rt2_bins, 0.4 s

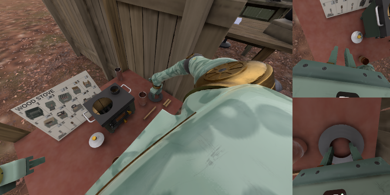R 375 -503 13, 0 0 -100, 0 -100 0, 49. L 401 198 291, 30 -17 -94, -48 -88 0, 22. Base. Head -49 54. Camera 92 -55 714, 38 -44 -81, -75 -66 0

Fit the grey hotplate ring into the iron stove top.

0 128 128 177 128 128 128 117 128 128 128 128 128 128 205 128 128 128 128 128
